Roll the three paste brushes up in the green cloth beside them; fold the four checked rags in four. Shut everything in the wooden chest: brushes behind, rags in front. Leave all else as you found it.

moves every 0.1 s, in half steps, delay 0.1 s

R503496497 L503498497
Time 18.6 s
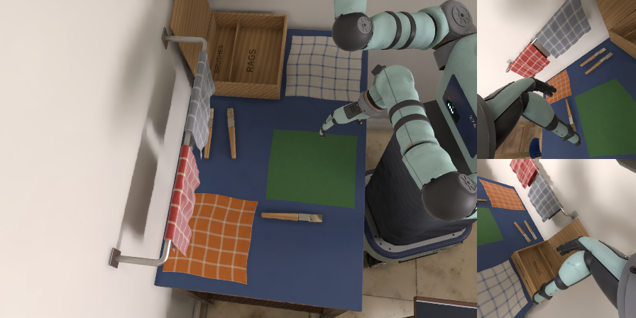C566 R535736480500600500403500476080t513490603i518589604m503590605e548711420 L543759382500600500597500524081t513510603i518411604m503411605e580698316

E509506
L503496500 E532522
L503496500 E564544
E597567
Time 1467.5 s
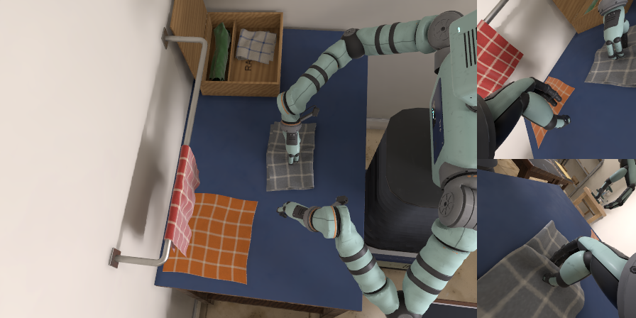C566 R515836396500600500493500400019t513521605i518553606m503554605e566792471 L512807337492600504589509455030t513482604i518439605m503439605e577798273

Rt500505500i500493500m500495500
Rt500506500i500492500m500495500
Rt500506500i500492499m500494500
Rt500506500i500491498m500494500
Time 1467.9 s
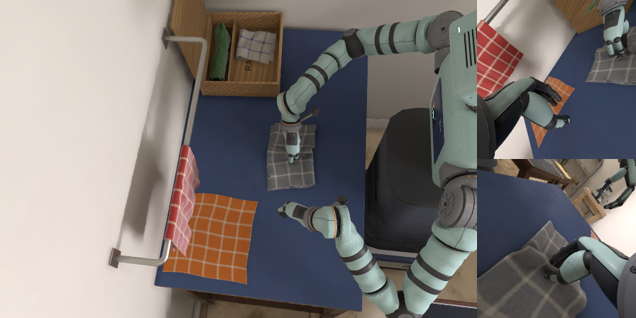C566 R515836396500600500493500400008t513526605i518546606m503548606e566792471 L512807337492600504589509455030t513482604i518439605m503439605e577798273

Rt500507500i500492498m500494500
Rt500505499m500494499
Rt500503499i499497499m500493499
R500502502t500507498i498496499m500498499
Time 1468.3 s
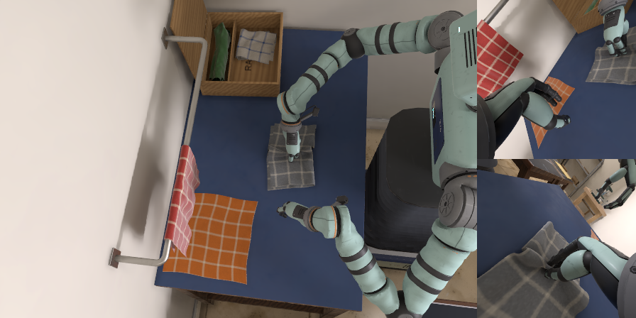C566 R515836396500600500493500400003t513527606i519543606m503543606e566792471 L512807337492600504589509455030t513482604i518439605m503439605e577798273

Rt501511497i498494498m500498498
Rt501515496i499491497m500497498
Rt501516495i499491496m500496498
hold
Rm501496498
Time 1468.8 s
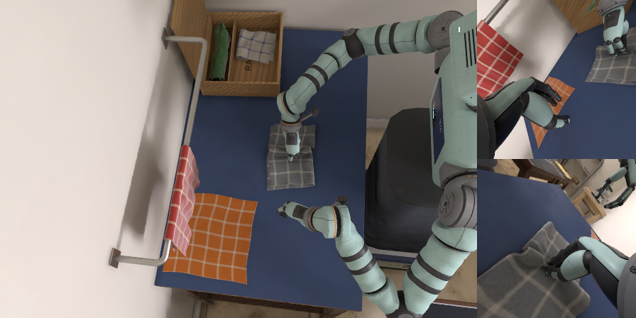C566 R515836396500600500493500400000t513530605i518543606m503543606e565792471 L512807337492600504589509455030t513482604i518439605m503439605e577798273

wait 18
R502498500t502516494i499488495m500495497
R502496500
R502492500
R502486502t501516494
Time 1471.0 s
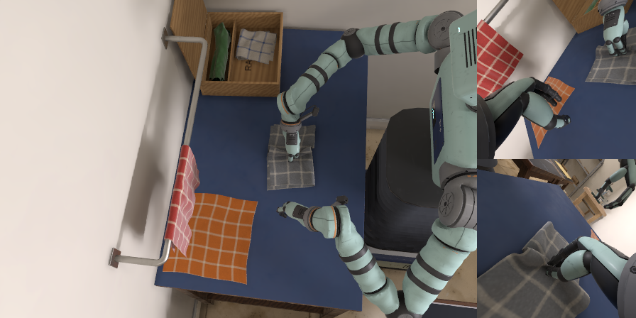C566 R515835396500600500493500400000t513531605i519543606m503543605e565791471 L512807337492600504589509455030t513482604i518439605m503439605e577798273

R502478502
R502474500
R502472500
R502470502
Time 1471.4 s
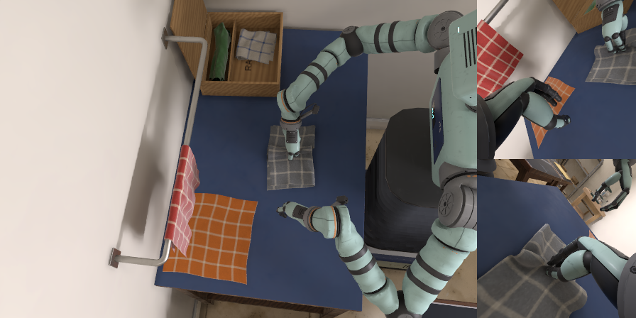C566 R515831396500600500493500400000t513531605i519543606m503543605e564789472 L512807337492600504589509455030t513482604i518439605m503439605e577798273

R502466502
R502464502500502498500
R503462504500504498500
R503460504500506500500
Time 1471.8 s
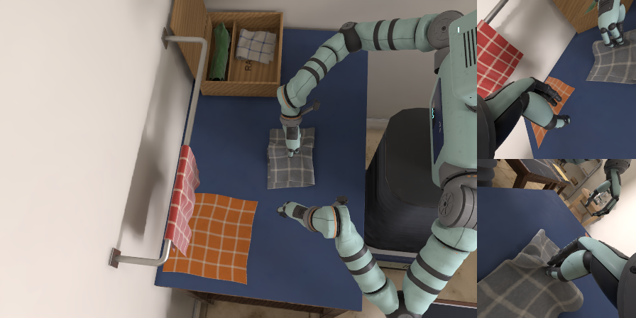C566 R515824397500600500492500400000t513531605i519543606m503543605e563785474 L512807337492600504589509455030t513482604i518439605m503439605e577798273

R503458506500506500500
R503458506500506500500
R501458506500506500500
R503458504500506500500
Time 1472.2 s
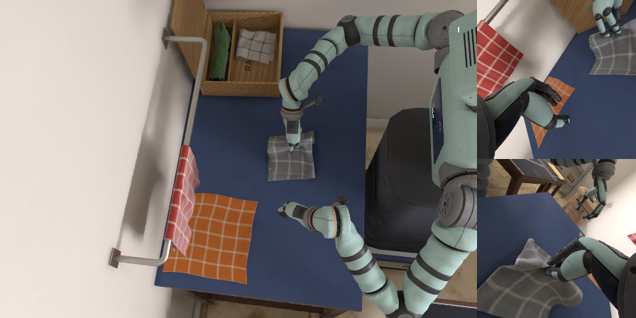C566 R515815398500600500487500401000t513531605i519543606m503543605e561780477 L512807337492600504589509455030t513482604i518439605m503439605e577798273

R503458504500508500500e495486505
R503458506500508500500
R503462506500506500500
R503464504500504500500
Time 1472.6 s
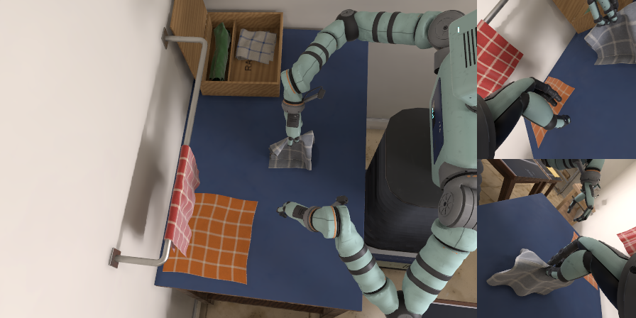C566 R515807398500600500482500402000t513531605i519543606m503543605e560776479 L512807337492600504589509455030t513482604i518439605m503439605e577798273

R503472504
R502482502500502500500
R502490502
R502494502
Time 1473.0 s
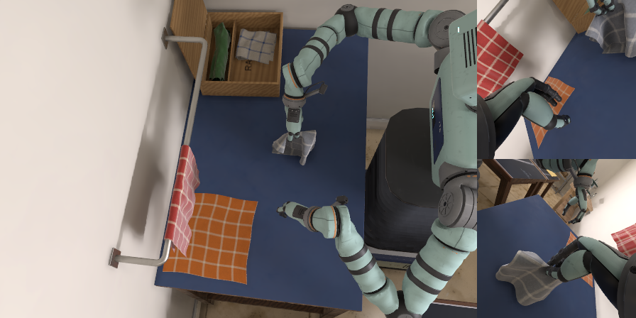C566 R515802399500600500480500402000t513531605i519542606m503543605e559774479 L512807337492600504589509455030t513482604i518439605m503439605e577798273

hold
hold
hold
hold
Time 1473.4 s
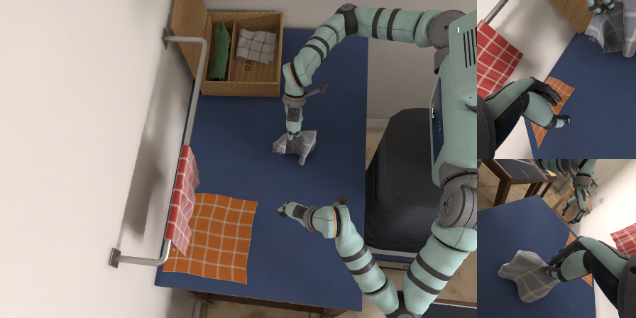C566 R515802399500600500480500402000t513531605i519542606m503543605e559774479 L512807337492600504589509455030t513482604i518439605m503439605e577798273

hold
hold
hold
Re501514492
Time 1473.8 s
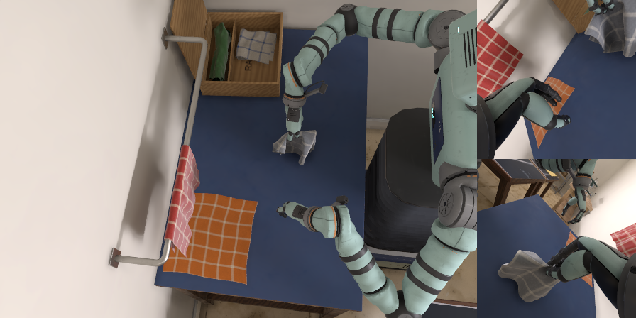C566 R515802399500600500480500402000t513531605i519542606m503543605e559774479 L512807337492600504589509455030t513482604i518439605m503439605e577798273

Re508538481
R502498500e510554468
Re511558462
Re510546466
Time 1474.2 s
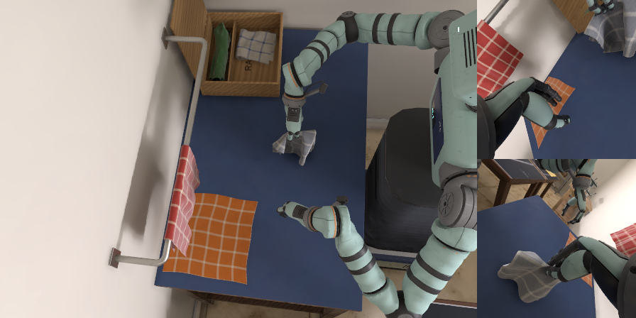C566 R515802399500600500480500402000t513531605i519542606m503543605e561784474 L512807337492600504589508455030t513482604i518439605m503439605e577798273

hold
R502496502
hold
hold
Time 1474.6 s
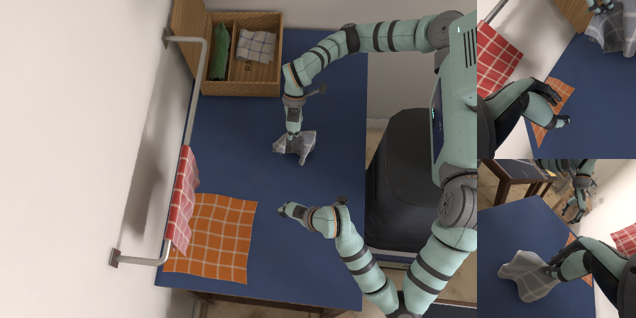C566 R515802399500600500480500402000t513531605i519542606m503543605e562786472 L512807337492600504589509455030t513482604i518439605m503439605e577798273

hold
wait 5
Re504518483
R502496500e511544458
Re516558435
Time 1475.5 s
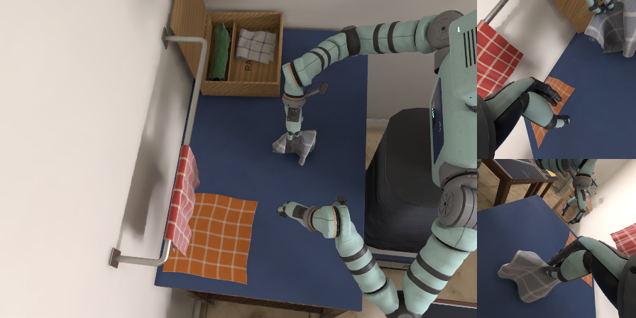C566 R515802399500600500480500402000t513531605i519542606m503543605e563791467 L512807337492600504589508455030t513482604i518439605m503439605e577798273

Re518556425
Re518548419
Re517540413
Re517530413
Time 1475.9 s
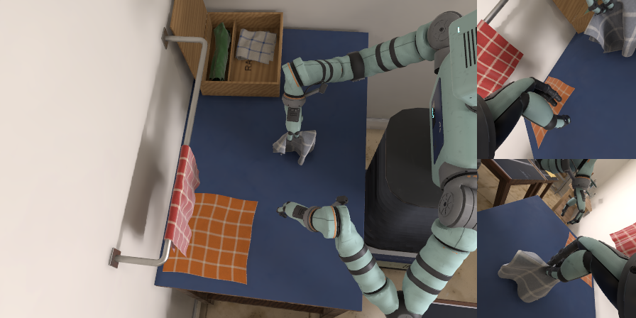C566 R515802399500600500480500402000t513531605i519542606m503543605e567802450 L512807337492600504589509455030t513482604i518439605m503439605e577798273

Re510516440
hold
hold
hold
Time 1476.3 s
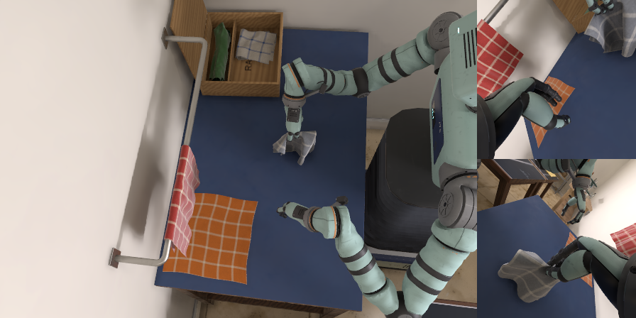C566 R515802399500600500480500402000t513531605i519542606m503543605e569804443 L512807337492600504589509455030t513482604i518439605m503439605e577798273

R503496508500504500500
R504494512500508500500e500498518
R507494519502510500500e502498530
R508494527502514500500e505500536
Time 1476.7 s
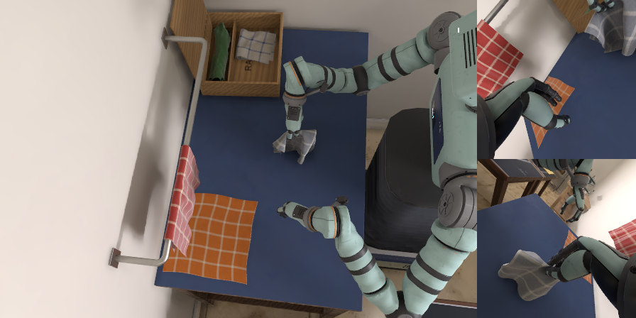C566 R515801401500600501475501403000t513531605i519542606m503543605e569804447 L512807337492600504589509455030t513482604i518439605m503439605e577798273

R509494535502518500500e506498546
R509494541504522499500e507496556
R510492545504524499500
R510490545504526499500
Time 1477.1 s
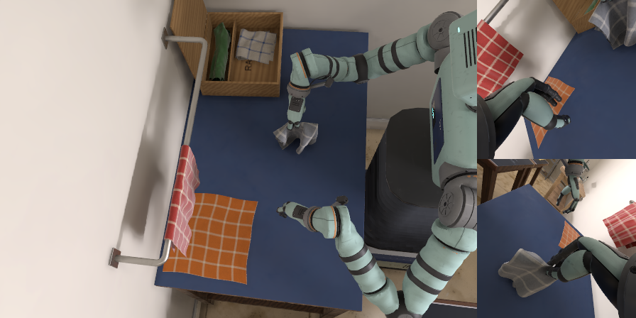C566 R517800410501600503459503409000t513531605i519542606m503543605e571803458 L512807337492600504589509455030t513482604i518439605m503439605e577798273

R512490545504526497500
R512492547506526497500
R510492547506526499500e512498533
R510492545504526499500e514498528
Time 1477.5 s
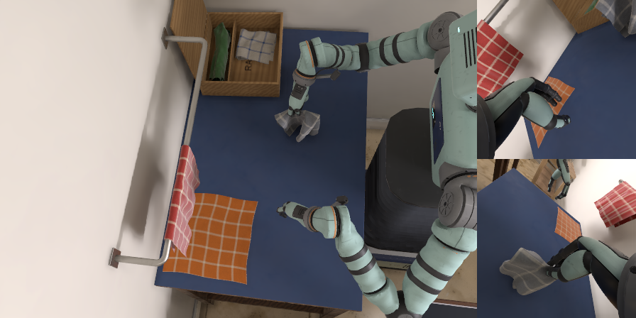C566 R519799420503600507441507419000t512531605i519542605m503543605e574803466 L512807337492600504589509455030t513482604i518439605m503439605e577798273

R510492545504526497500e514496532
R510492547506526497500
R510494545506526497500
R508496545504526497500
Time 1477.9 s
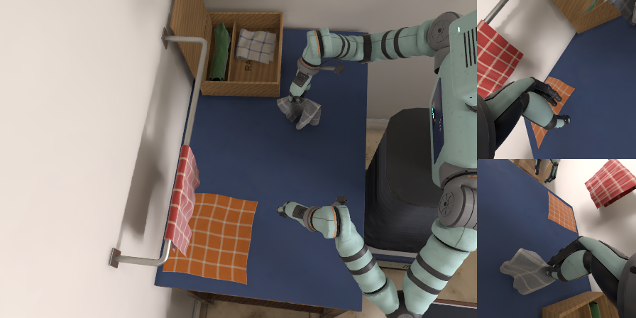C566 R521798430506599509426511433000t512531605i519542605m503543606e577801475 L512807337492600504589509455030t513482604i518439605m503439605e577798273

R508496545504526497500e514494528
R508496545503526496500e514494526
R506498544503526496500
R506498544503526496500
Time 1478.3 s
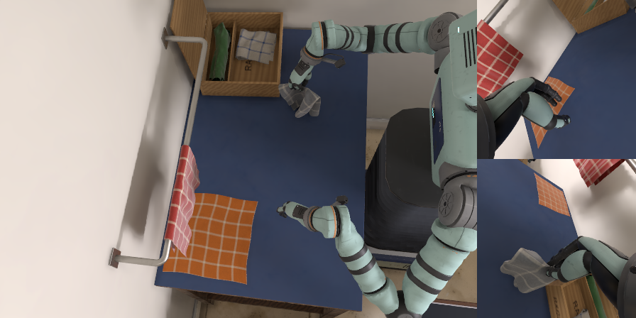C566 R522798440510599510415514450000t512531605i519542605m503543606e580799481 L512807337492600504589509455030t513482604i518439605m503439605e577798273

R508498543503526496500
R508498543503526496500
R506500546503526496500e515490522
R506500546503526496500e515492520
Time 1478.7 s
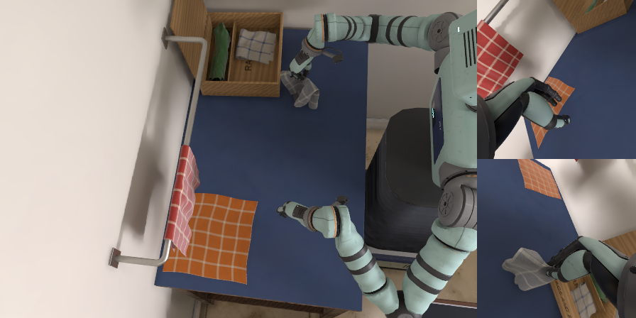C566 R523798450516598509407518468000t512531605i519542605m503543606e584796488 L512806337492600504589509455030t513482604i518439605m503439605e577798273

R508498543503526496500e515488524
R508498543503526496500
R506498546503526496500
R506498544503526496500
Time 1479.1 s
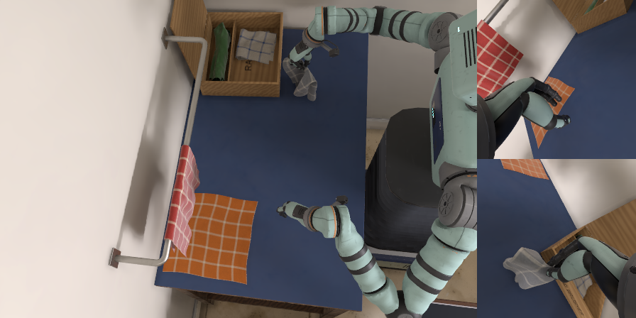C566 R524799460521597507403522488000t511531605i519542605m503544606e588792494 L512807337492600504589509455030t513482604i518439605m503439605e577798273

R507498541501524496500
R507498541501522496500e514490514
R507498535503520496500
R506498528504516497500
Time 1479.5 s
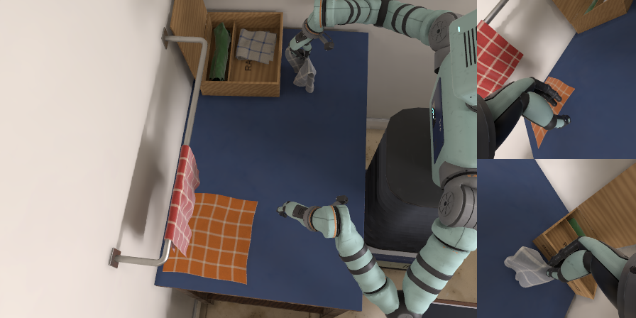C566 R525799469526597505403525505000t511530605i519542605m503544606e591789499 L512806337492600504589509455030t513482604i518439605m503439605e577797273

R504498518502512500500
R504498512500508500500
hold
hold
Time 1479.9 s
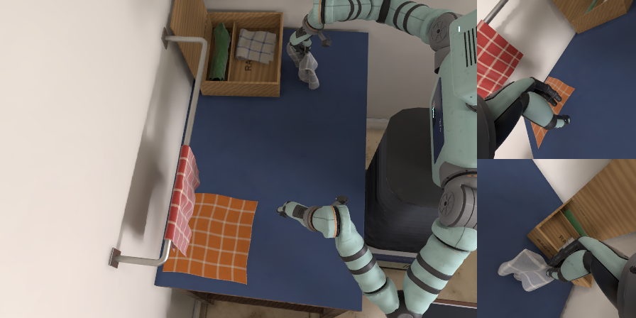C566 R526799472526596504404526512000t511530605i519542605m503544606e592788500 L512807337492600504589509455030t513482604i518439605m503439605e577798273

hold
hold
R502496500
hold
hold
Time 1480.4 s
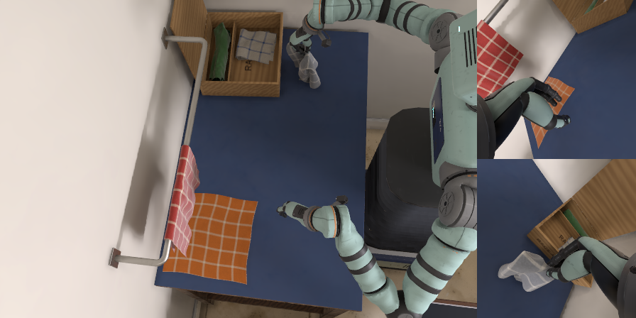C566 R526799472526596504404526511000t511530605i519542605m503544606e592788500 L512807337492600504589509455030t513482604i518439605m503439605e577798273

R502498500500504500500
R502498500502508502500
R502498502503514506500
R503500504503518508500e504510497
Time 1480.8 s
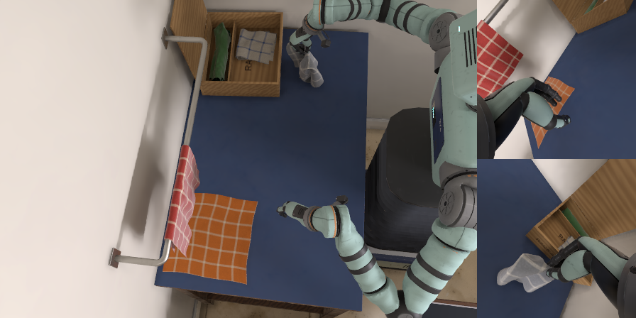C566 R526799472525597504404525516000t511531605i519542605m503544606e593787501 L512807337492600504589508455030t513482604i518439605m503439605e577798273

R504502503503520508500
R504500501503524510500
R504500501503524510500
R504502503503522510500
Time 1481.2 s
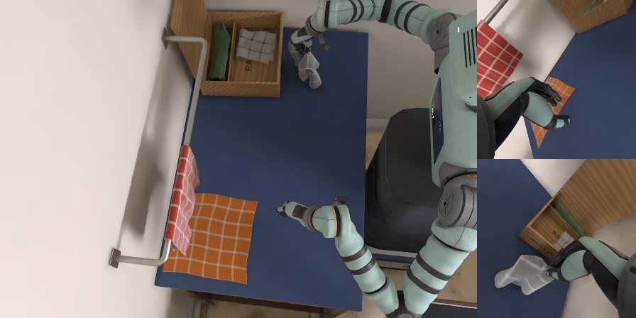C566 R526800473519598502407518532000t511531605i519542605m503544606e594788501 L512806337492600504589509455030t513482604i518439605m503439605e577798273

R503500504503522510500e504506497
R503500504503524510500
R504502503503524508500
R504502503503524508500
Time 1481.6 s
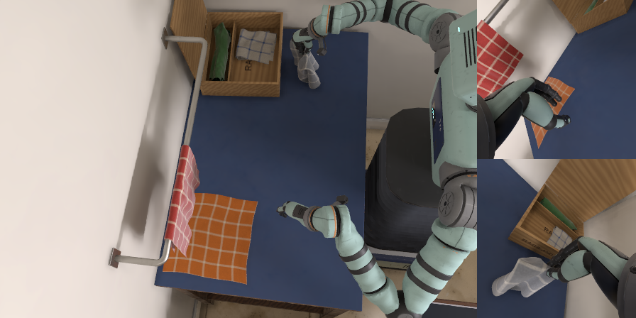C566 R526801474512599501413510549000t511531605i519542605m503544606e595788502 L512807337492600504589509455030t513482604i518439605m503439605e577798273

R503500504503524510500e501486508
R503500504503522510500e500478514
R502502502503520508500
R500502502503518508500
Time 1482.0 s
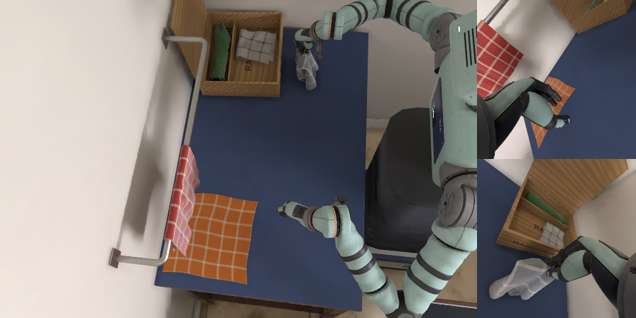C566 R526802475506600502423503564000t511531605i519541605m503544606e595784504 L512807337492600504589508455030t513482604i518439605m503439605e577798273

R496498501503510508500
R492500499
R488500500500498502500
R486500500503496504500
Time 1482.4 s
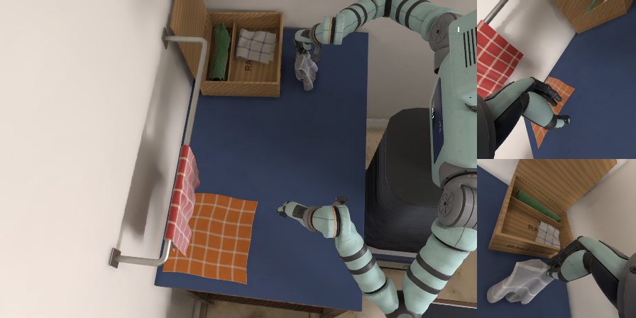C566 R524803475502600503427499568000t510531605i519541605m503544606e594785503 L512807337492600504589509455030t513482604i518439605m503439605e577798273

R486498500503494504500
R486500500500492502500
R486500500502492502500
R486500500503494504500
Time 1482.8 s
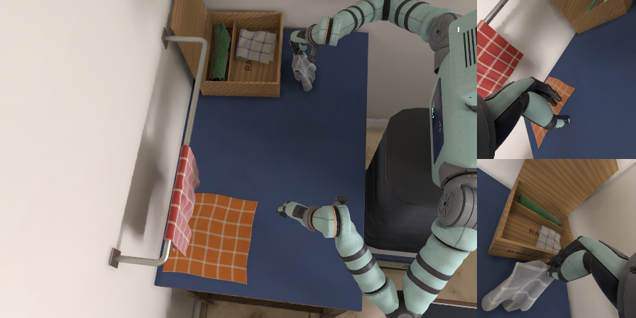C566 R520803475500600504424497565000t510531605i519541605m503544606e593787501 L512807337492600504589509455030t513482604i518439605m503439605e577798273

R486498498503492504500
R486498498502490502500
R486498498500488502500
R486498498500486502500
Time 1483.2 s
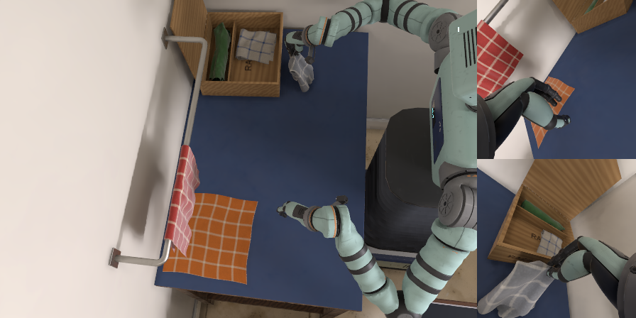C566 R517804475499600506420495559000t511531605i519541605m503544606e592787501 L512807337492600504589509455030t513482604i518439605m503439605e577798273

R488498500500482502500
R488496500500478502500
R488496498500476500500
R488498498500476500500
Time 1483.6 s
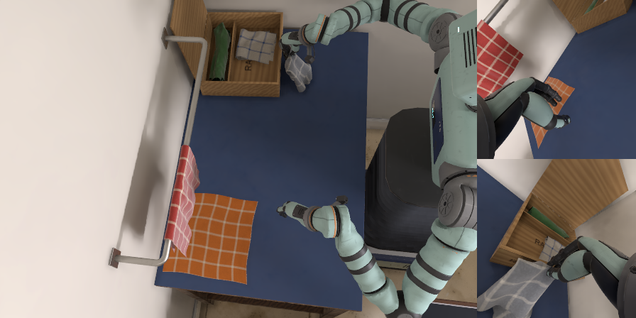C566 R513804474497600506412495547000t511531605i519541605m503544606e593787502 L512807337492600504589509455030t513482604i518439605m503439605e577798273

R488496498498478500500
R490496497498482500500
R494496499500486502500
R496498499500490502500
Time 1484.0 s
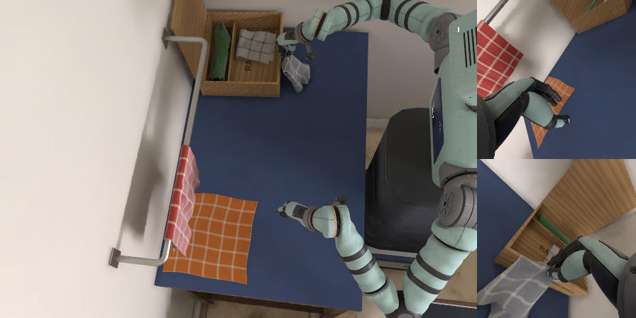C566 R510804474496600505405495531000t511531605i519541605m503544606e594786502 L512807337492600504589508455030t513482604i518439605m503439605e577798273

hold
hold
R502496500
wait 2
R501494496 L502496500502502502500
R503492492500500498500 L502496500502504502500
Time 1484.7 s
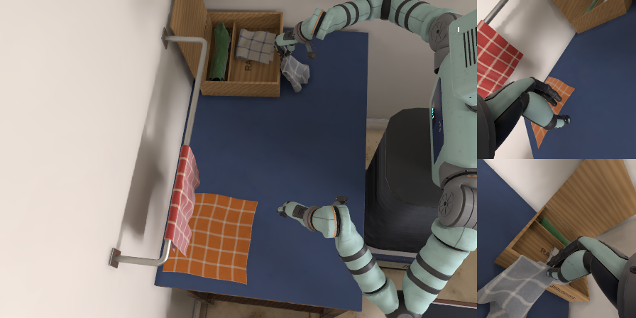C566 R509804474496600505405494529000t511531605i519541605m503544606e594786502 L512806337492600504589509455030t513482604i518439605m503439605e578798273

R502488484498498498500 L502496498503506504500
R501486478498498498500 L502496498503510506500
R502480471497498496500 L504496497505512507500
R504476465497498494500 L504496497505514507500
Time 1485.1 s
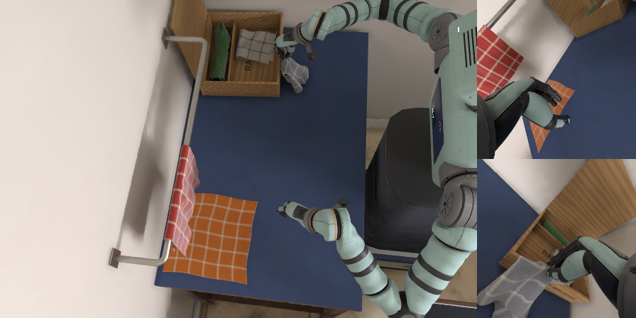C566 R510802470497600504404496529000t511531605i519541605m503544606e590785501 L512806337489599507586513450030t513482604i518439605m503439605e580799272

R503476461497498496500 L502494498505516509500
R503476459496498497500 L502494500507516509500
R501476462495498495500 L504494499507516509500
R501476462495496495500e468492484 L504496499507516507500
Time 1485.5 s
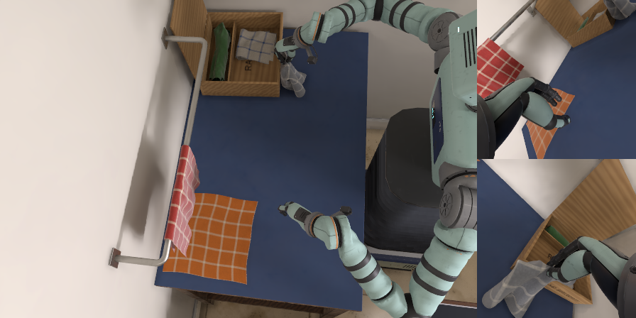C566 R510797461501600501404500527000t511531605i519541605m503544606e584782499 L512805337484598513578521441030t513482604i518439605m503439605e585800272

R503476459e469494482 L500496502507516507500
R502476455498498498500 L501498504507516509500
R500476454496496501500 L499498506509516509500
R500476452496494501500 L499498510511516507500
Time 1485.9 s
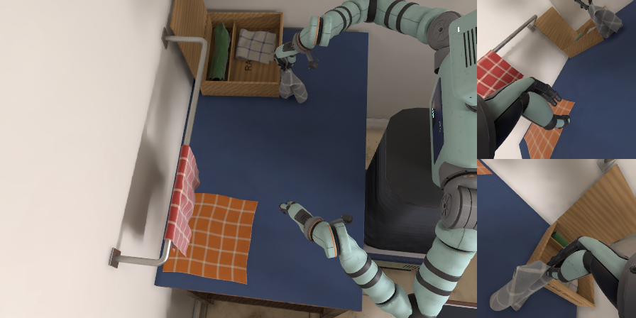C566 R510792452503600499403503525000t511531605i519541605m503544606e577780495 L511805338480596520568529433030t513482604i518439605m503439605e587801272

R499476450496494501500 L499500510511518507500
R502476451496496503500 L497500510509518507500e500512514
R501476449496496503500 L497498510509518507500
R499476450498494502500 L497498510511518507500
